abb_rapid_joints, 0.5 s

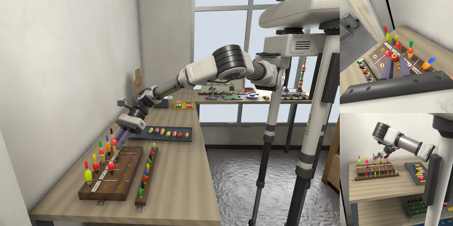R joints -50 107 117 95 129 74 -112, 875 221 115, 47 64 -61, 80 -59 0, 18. Torso joints 617. Base. Camera 657 866 457, 2 -95 -32, -100 -2 -2
MoveAbsJ [-49.7,107.0,117.0,94.6,128.5,74.1,-111.9], vmax, fine, tool0;
g_MoveTo 17.6;
Set_torso [616.9];
Set_base [0.0,0.0,0.0];

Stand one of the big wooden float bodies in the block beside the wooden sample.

MoveAbsJ [-49.3,105.1,118.0,93.9,130.1,73.5,-113.1], vmax, fine, tool0;
g_MoveTo 13.8;
Set_base [-0.2,0.1,0.0];
